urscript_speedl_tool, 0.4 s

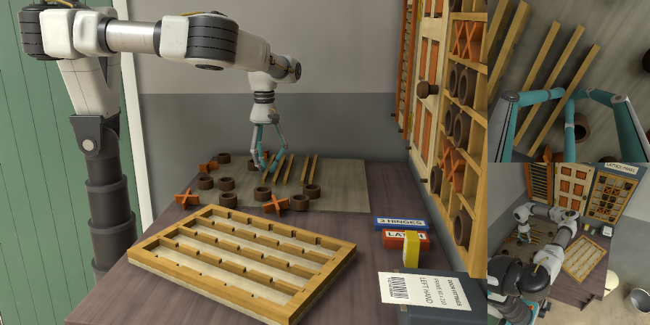R 48 433 1206, 0 100 0, -98 0 20, 6, tips 0 -13 199, 5 5 198, -6 5 197. Base. Camera 458, -1 32 95, 100 4 0

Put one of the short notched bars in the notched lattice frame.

speedl(in_tool([0.001, 0.000, -0.114, 0.00, 0.00, 0.00]), a=5)
rq_move(255)
set_thumb([0.000, 0.003, -0.001])
set_index([-0.003, -0.002, -0.001])
set_middle([0.005, -0.001, -0.003])
set_base([0.000, 0.000, 0.000])
